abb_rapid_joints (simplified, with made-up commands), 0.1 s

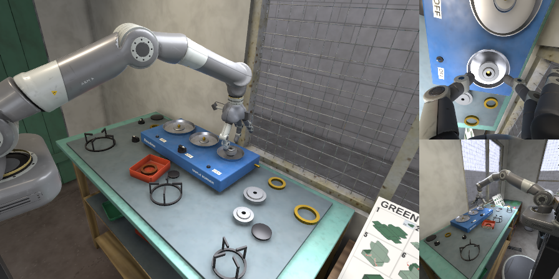R joints 6 60 2 53 -24 77 -42, 793 -58 1010, 1 0 -100, 96 28 2, 62, tips 0 -44 176, 30 124 158, 0 41 178, -30 125 157. Torso joints 867. Base. Camera 125 -688 1515, 57 66 -48, 77 -63 5
MoveAbsJ [5.7,60.4,2.2,53.4,-23.5,77.2,-42.0], v10, fine, tool0;
g_MoveTo 61.8;
Set_thumb [0.0,-43.7,175.7];
Set_index [30.3,123.7,158.0];
Set_middle [0.0,41.4,178.1];
Set_ring [-30.3,124.6,157.0];
Set_torso [866.9];
Set_base [0.0,0.0,0.0];

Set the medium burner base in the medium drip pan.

MoveAbsJ [6.3,59.0,2.0,55.5,-23.0,76.3,-40.9], v100, fine, tool0;
g_MoveTo 74.6;
Set_thumb [0.0,-51.7,175.7];
Set_index [30.3,124.7,157.4];
Set_middle [0.0,49.4,178.1];
Set_ring [-30.3,124.5,157.2];
Set_base [-0.2,0.0,0.0];
